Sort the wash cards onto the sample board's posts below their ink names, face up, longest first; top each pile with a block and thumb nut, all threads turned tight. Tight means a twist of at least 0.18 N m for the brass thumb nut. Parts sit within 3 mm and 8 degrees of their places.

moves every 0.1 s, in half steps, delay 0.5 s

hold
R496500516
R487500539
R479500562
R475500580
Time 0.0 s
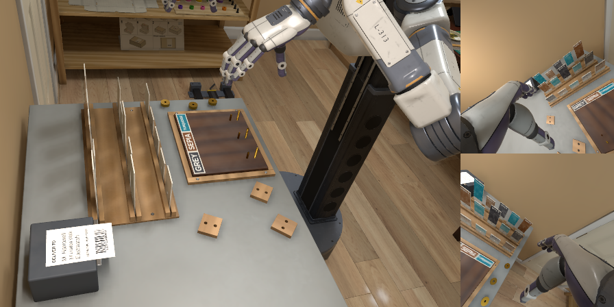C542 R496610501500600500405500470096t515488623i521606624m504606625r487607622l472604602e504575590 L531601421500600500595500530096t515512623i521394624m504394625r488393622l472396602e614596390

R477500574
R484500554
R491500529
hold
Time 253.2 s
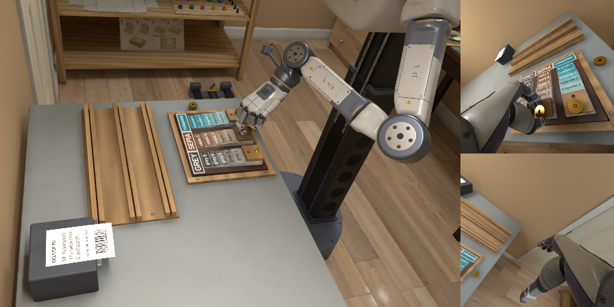C542 R490593520500600500405500470096t515488623i521606624m504606625r487607622l472604602e509559611 L543670466500600500580500560018t515471624i524437625m506438625r490457556l478458551e616625415

hold
L500500500500518500500t500485496i498509497
L500500500500542500500t501484495m500507497
L498502500500574500500
L498502500500598500500
L500500500500610500500e513398427
L500502500502610500500
L500502500502600500500
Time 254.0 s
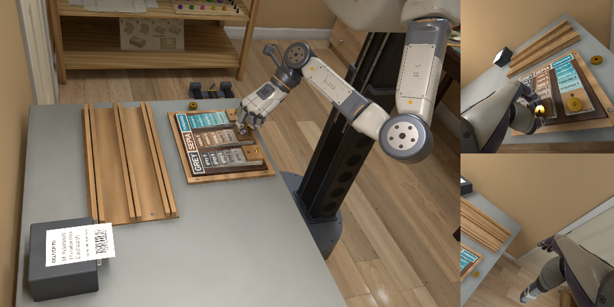C542 R490593521500600500405500470096t515488623i521606624m504606625r487607622l472604602e509559611 L543670466500600500587500548018t515471624i523437625m507438625r490457556l478458551e618622412

L500500500502586500500
L500500500502580500500
L500500500502576500500
L500502500500572500500e445454490
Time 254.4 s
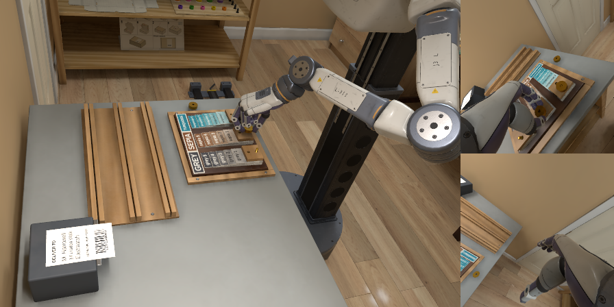C542 R490593520500600500405500470096t515488623i521606624m504606625r487607622l472604602e509559611 L543670466500600499597499477018t515471624i523437625m507438625r490457556l478458551e620603398

L500502500500572500500
L500500498500574500500
L500500500500580500500
L500502500500588500500
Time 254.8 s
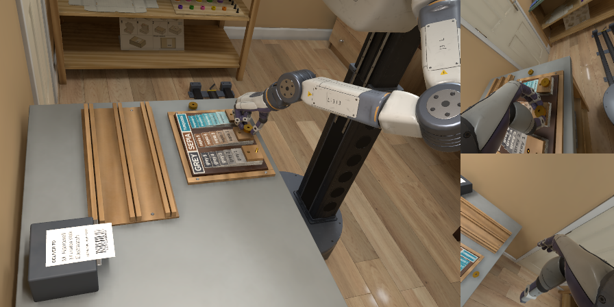C542 R490593520500600500405500470096t515488623i521606624m504606625r487607622l472604602e509559610 L543670466500600500568500427018t515471624i523437625m507438625r490457556l478458551e613592394

L500502500500600498500
L500500500500610498500t499485496
L502500500500614500500e408508544
L502502500498614500500
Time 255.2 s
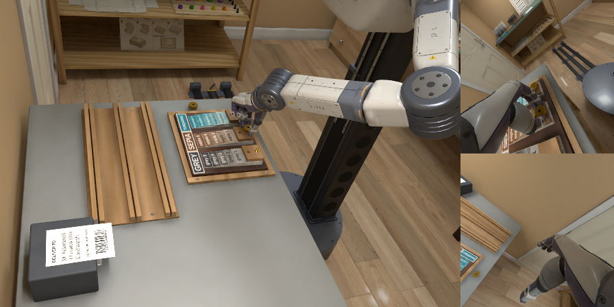C542 R490593521500600500405500470096t515488623i521606624m504606625r487607622l472604602e509559610 L543670466499600500521500402018t516471624i523437625m507438625r490457556l478458551e602588394

L500502500498614500500
L500500500498614500500e417498555
L500500500498612500500
L500502500498612500500e429480552
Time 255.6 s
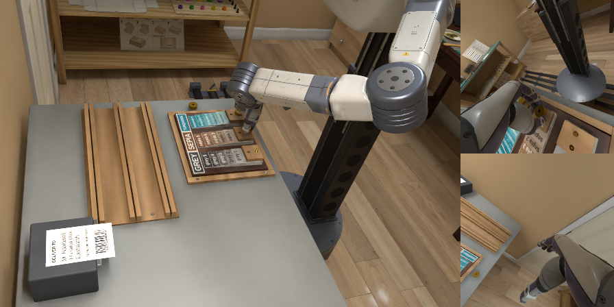C542 R490593520500600500405500470096t515488623i521606624m504606625r487607622l472604602e509559610 L543670466499600501449500414018t515471624i523437625m507438625r490457556l478458551e587591401

L500502500498614500500
L500500500498614502500e447476544
L500500500498614502500
L500502500498606502500
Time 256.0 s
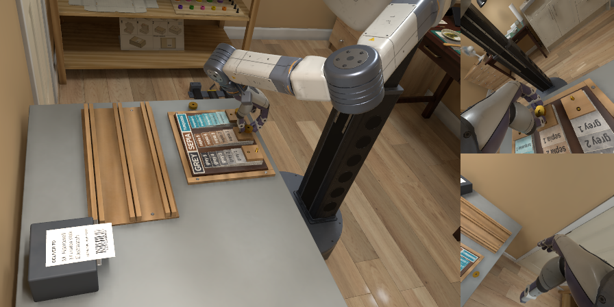C542 R490593520500600500405500470096t515488623i521606624m504606625r487607622l472604602e509559610 L543670466499600501403500477018t515471624i523437625m507438625r490457556l478458551e570590412

L500500500498586502500
L500500500498558500500
L500500500498530500500
Lt501484496
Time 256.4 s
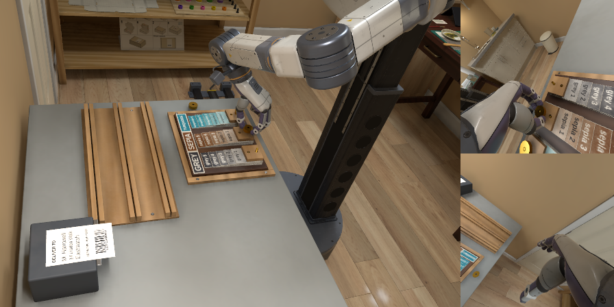C542 R490593521500600500405500470096t515488623i521606624m504606625r487607622l472604602e509559610 L544670466500600501412499547018t515471624i523437625m507438625r490457556l478458551e562587419

hold
hold
L498502500500496500500t501490497i499506498m500504498
L498502502500492500500t500498500i500501500m500501500
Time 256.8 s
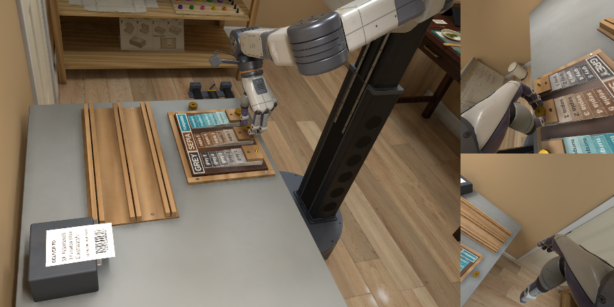C542 R490593520500600500405500470096t515488623i521606624m504606625r487607622l472604602e509559610 L544670466500600500448500586018t514471624i523437625m507438625r490457556l478458551e557583423

L498502502500478500500t500502500i500498500m500498500
L498502500502458500500t500504500i500496500m500497500
L498502500502428500500t501506500i500495500m500494500r500501501l500501501e516512486
L500502500500402500500t501503500i500495500m500494500r500500503l500500503
L500500500500388500500i500497500r500501504l500501504
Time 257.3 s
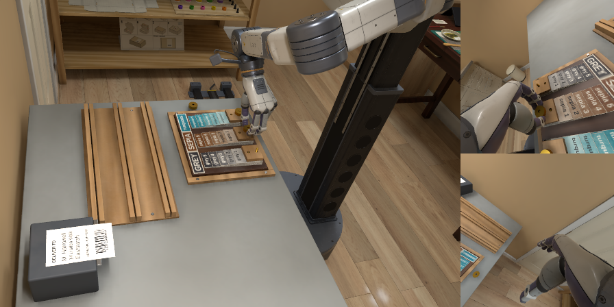C542 R490593520500600500405500470096t515488623i521606624m504606625r487607622l472604602e509559610 L544670466500600500448500586019t514472624i524437625m507438625r490457556l478458551e556583424

L502500498502386500500i500499500m500499500r500503505l501502506
L500500498502386500500r500503504e554512452
L500500498502386500500r500502503l500500502
L500500500502386500500r500500502l500500502
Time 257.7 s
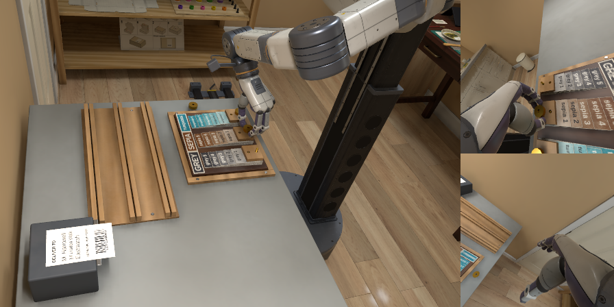C542 R490593520500600500405500470096t515488623i521606624m504606625r487607622l472604602e509559611 L543671466499600500426499567027t514476625i524433625m507434625r490457556l478458551e558585422

L500500500502386500500r500500502e579502445
L502500500502388500500
L502500500502388500500r500499501
L502500498502386502500r500499501e594490453
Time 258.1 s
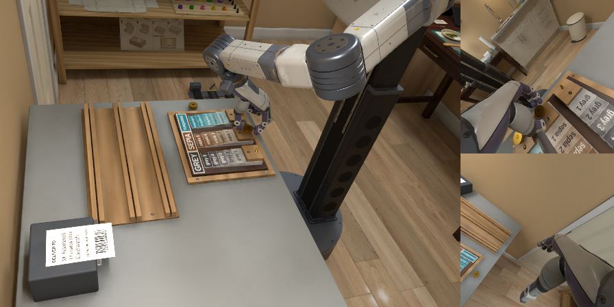C542 R490593520500600500405500470096t515488623i521606624m504606625r487607622l472604602e509559611 L543671466500600500402499481031t515477625i524430625m507430625r490461563l478460558e570590411

L502500498500388502500
L502500500500400502500
L502500502502414502500
L502500502502422502500
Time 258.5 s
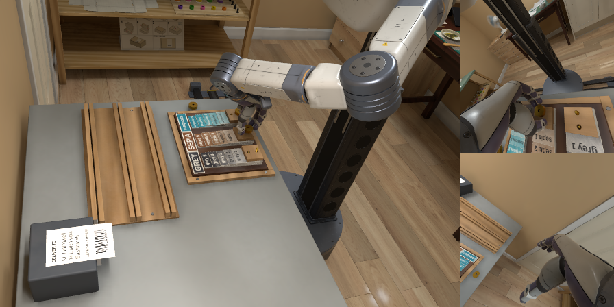C542 R490593520500600500405500470096t515488623i521606624m504606625r487607622l472604602e509559611 L543671466500600500438500421031t515477625i524430625m507430625r490461565l478460559e583590403

L502498504502428502500e555516494
L502498504502428500500e566542504
L502500502500426500500e565554512
L502500500500424500500
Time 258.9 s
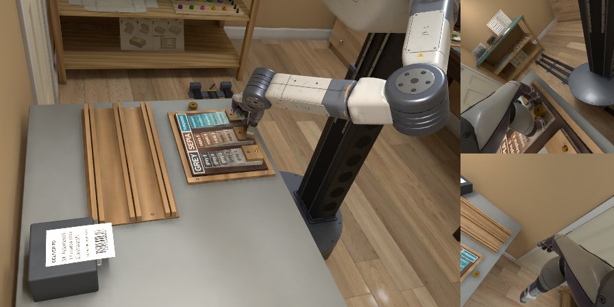C542 R490593520500600500405500470096t515488623i521606624m504606625r487607622l472604602e509559611 L543671465500600499520499402031t515477625i524430625m507430625r490460566l478460559e602587394

L500500500500420502500
L498500500498414502500
L498500502498402502500
L498498502500392500500
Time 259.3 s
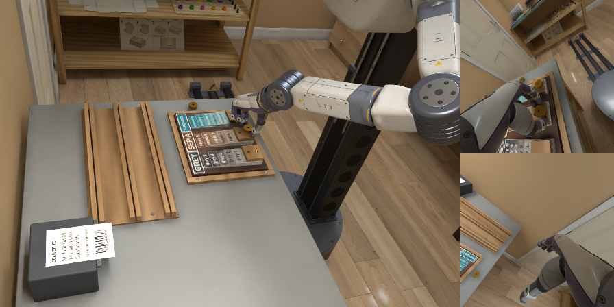C542 R490593520500600500405500470096t515488623i521606624m504606625r487607622l472604602e509559611 L543671466501600500567500426031t515477625i524430625m507430625r490460566l478460559e614594394

L500498502500386500500
L500500500498388500500e476602588
L500500500498410500500
L500500502498434500500
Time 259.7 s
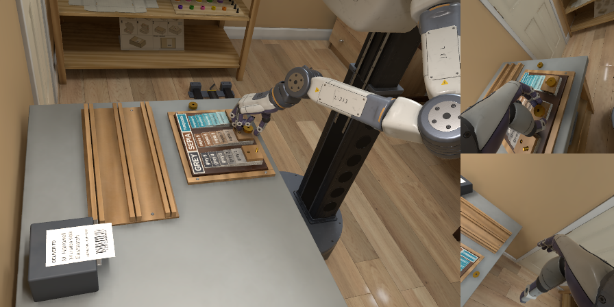C542 R490593520500600500405500470096t515488623i521606624m504606625r487607622l472604602e509559611 L543671466500600500597500476031t515477625i524430625m507430625r490460566l478460559e622606400

L502502502498464498500
hold
hold
hold
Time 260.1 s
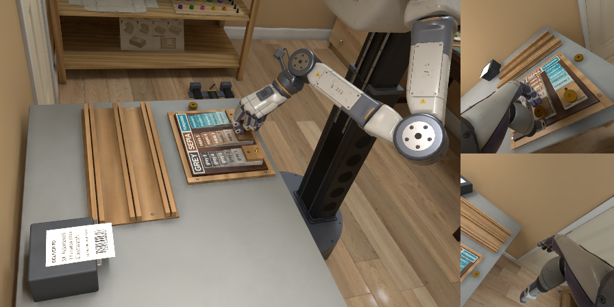C542 R490593521500600500405500470096t515488623i521606624m504606625r487607622l472604602e509559611 L543670466499600501586500551031t515477625i524430625m507430625r490460566l478460559e619626416

L500500502498502500500t500494500i500505500m500505500
L500500502500504500500
L500500500500506500500t500495500i500505500m500505500
L500500498500506500500t500500499i500505500m500505500
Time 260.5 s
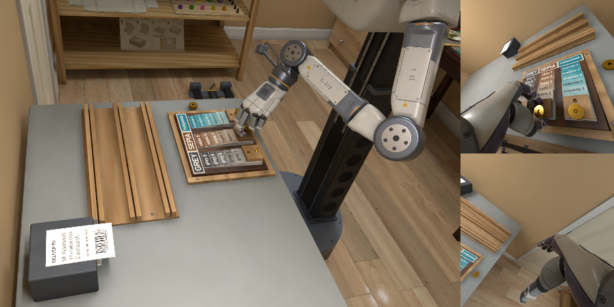C542 R490593521500600500405500470096t515488623i521606624m504606625r487607622l472604602e509559611 L543671466499600501572500569031t515477625i524430625m507430625r490460566l478460559e618630421

L500500500500506500500i500505500m500505500
L500500500500508500500t500495499i500501499m499501499
L502500500500522500500t501487498i499503499m499503498r500500498l501500498
L502500500500542500500t501481495i499506498m499506497r500500497
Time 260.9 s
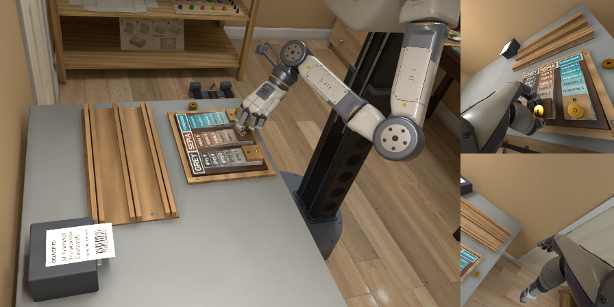C542 R490593521500600500405500470096t515488623i521606624m504606625r487607622l472604602e509559611 L543671466499600500573500568023t515472625i524435625m507434625r490460566l478460559e618629420

L500500500500572500500t501482495i498508498m500507497r500500497l501500497e516434431
L498500500500598500500i498510497m500508497r500500497
L498500500500612500500r500500497l501500498
L500500500502614500500i499509497r500500497l500500498
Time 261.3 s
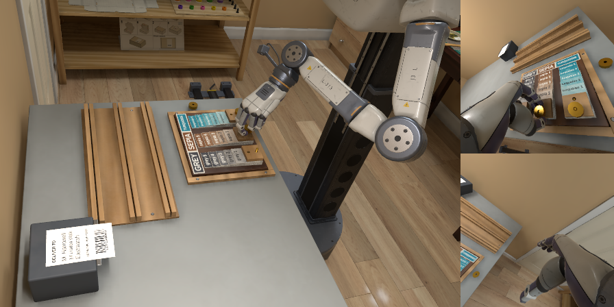C542 R490593520500600500405500470096t515488623i521606624m504606625r487607622l472604602e509559611 L543671466499600500577500563021t515472624i524436625m506437625r490460566l478460559e619627418

L500500500502602500500t500483495r500500497l500500498
L500498500502592500500
L500498500502584500500r500499498l500499498
L500500500502580500500e446440480
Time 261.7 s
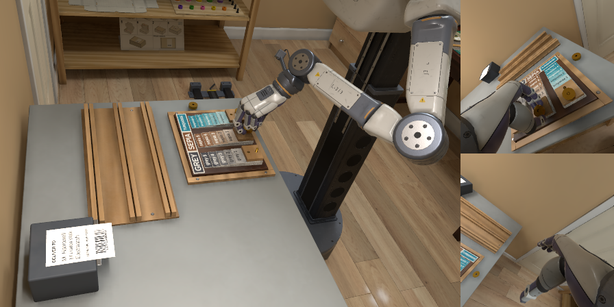C542 R490593521500600500405500470096t515488623i521606624m504606625r487607622l472604602e509559611 L543671466500600500597500523018t516470624i524436625m506437625r490460562l479460556e621617407

L500498500502576500500e431438486
L498498500500574500500r500499499l500499498e428448494
L498500500500574500500t500485496i498507498
L498498500500576500500t500484495i498508498r500499499
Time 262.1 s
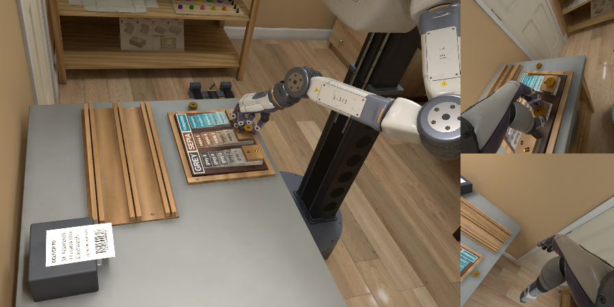C542 R490593520500600500405500470096t515488623i521606624m504606625r487607622l472604602e509559610 L544671466500600499587500450018t515470624i524437625m506437625r490460559l479460554e619599396

L500498500500582500500i498509497r499499499
L500500502500596500500t499484495r499499499e431514526
L500500502500608498500r500499499
L498498502500616498500
